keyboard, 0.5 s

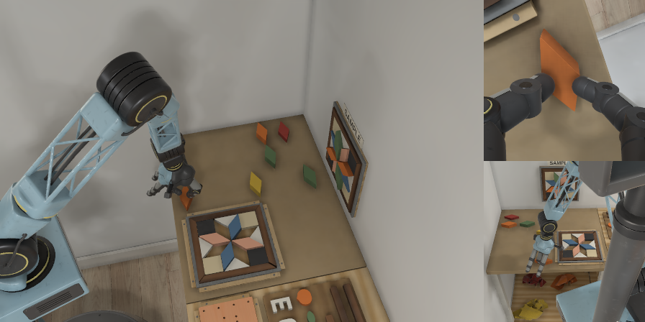R -247 1329 1015, 3 99 13, -96 0 27, 17, tips 0 -22 176, 30 111 168, 0 18 178, -30 115 165. Base. Camera 1376, -3 76 65, 100 4 0

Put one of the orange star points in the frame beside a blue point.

> r9 x15 index 0 -1 1 ring 0 -10 5
